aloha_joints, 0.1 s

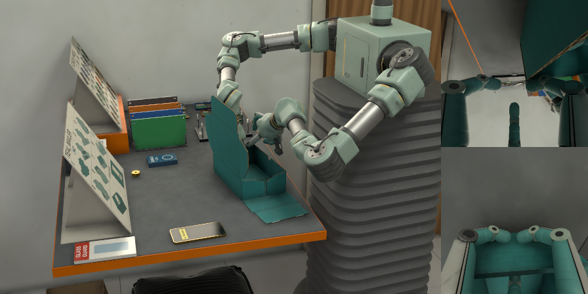R joints 85 26 -109 97 -121 87 71, 466 -126 16, -7 -5 -100, -91 40 4, 13, tips 0 -15 131, 12 6 129, -12 8 130. L joints 55 17 -84 120 -163 67 122, 374 -157 84, 22 -74 -64, 83 48 -28, 45, tips 0 28 130, 28 -16 133, -27 -16 133. Torso joints 420. Base. Camera 993 1624 887, -24 -88 -40, -96 28 -3
[0.953, 0.291, -1.458, 2.099, -2.837, 1.164, 2.124, 0.32, 0.000, 0.028, 0.130, 0.028, -0.016, 0.133, -0.027, -0.016, 0.133, 1.476, 0.461, -1.902, 1.701, -2.104, 1.523, 1.231, 0.09, 0.000, -0.015, 0.131, 0.012, 0.006, 0.129, -0.012, 0.008, 0.130, 0.420, 0.000, 0.000, 0.000]

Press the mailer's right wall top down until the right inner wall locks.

[1.016, 0.312, -1.427, 2.127, -2.728, 1.216, 2.161, 0.29, 0.000, 0.029, 0.133, 0.024, -0.014, 0.133, -0.024, -0.014, 0.132, 1.471, 0.478, -1.893, 1.706, -2.101, 1.505, 1.219, 0.00, 0.000, -0.006, 0.125, 0.000, 0.001, 0.122, 0.001, -0.001, 0.120, 0.419, 0.000, 0.000, 0.000]
